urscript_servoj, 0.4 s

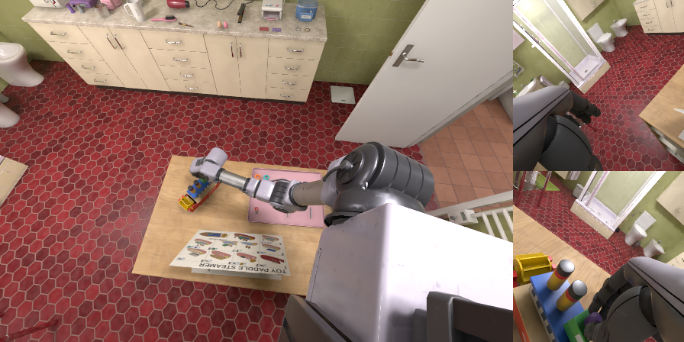R joints 14 6 72 15 -49 -17, 563 -298 135, 3 -1 -100, 98 19 3, 9, tips 15 34 124, 21 58 125, 5 57 125, -12 43 55, -28 41 50. L joints 55 94 140 -73 98 -129, 242 294 698, 0 0 -100, -100 0 0, 96, tips 15 12 123, 26 -105 124, 5 -106 125, -16 -106 122, -40 -102 103. Torso joints 789. Base. Head -69 65. Camera 181 -56 980, 15 -39 -91, -94 -35 0
servoj([0.2509, 0.0975, 1.2568, 0.2587, -0.8541, -0.2938]) # right
rq_move(231) # right
set_thumb([0.015, 0.034, 0.124]) # right
set_index([0.021, 0.058, 0.125]) # right
set_middle([0.005, 0.057, 0.125]) # right
set_ring([-0.012, 0.043, 0.055]) # right
set_little([-0.028, 0.041, 0.050]) # right
servoj([0.9586, 1.6493, 2.4497, -1.2798, 1.7105, -2.2555]) # left
rq_move(0) # left
set_thumb([0.015, 0.012, 0.123]) # left
set_index([0.026, -0.105, 0.124]) # left
set_middle([0.005, -0.106, 0.125]) # left
set_ring([-0.016, -0.106, 0.122]) # left
set_little([-0.040, -0.102, 0.103]) # left
set_torso([0.789])
set_base([0.000, 0.000, 0.0000])
set_head([-1.2086, 1.1396])

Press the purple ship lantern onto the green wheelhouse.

servoj([0.2502, 0.0978, 1.2609, 0.2582, -0.8574, -0.2926]) # right
rq_move(226) # right
set_thumb([0.015, 0.033, 0.124]) # right
set_index([0.021, 0.059, 0.125]) # right
set_middle([0.005, 0.058, 0.125]) # right
set_ring([-0.012, 0.042, 0.056]) # right
set_little([-0.028, 0.041, 0.051]) # right
set_base([0.000, 0.000, 0.0001])
set_head([-1.2074, 1.1397])
